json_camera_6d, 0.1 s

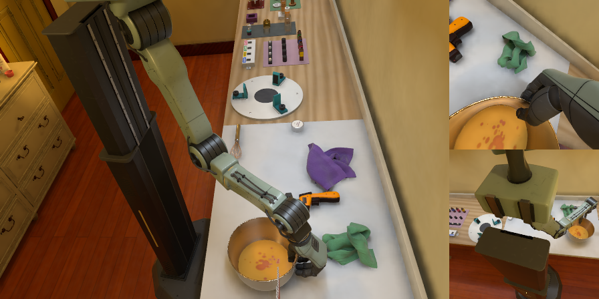R 218 333 1079, -29 62 73, 94 34 8, 6, tips 20 41 148, 27 67 150, 5 66 150, -16 64 146. Base. Camera 1074, -14 -70 -70
{"arm": {"position": [0.218, 0.333, 1.079], "rotation": [0.198, -0.708, 0.678, 0.937, 0.340, 0.081], "gripper": 0.006, "thumb": [0.020, 0.041, 0.148], "index": [0.027, 0.067, 0.150], "middle": [0.005, 0.066, 0.150], "ring": [-0.016, 0.064, 0.146]}, "base": [0.000, 0.000, 0.000]}

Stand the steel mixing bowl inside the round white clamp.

{"arm": {"position": [0.218, 0.333, 1.079], "rotation": [0.198, -0.708, 0.678, 0.937, 0.340, 0.081], "gripper": 0.000, "thumb": [0.020, 0.044, 0.148], "index": [0.027, 0.062, 0.150], "middle": [0.005, 0.062, 0.150], "ring": [-0.016, 0.063, 0.146]}, "base": [0.000, 0.000, 0.000]}
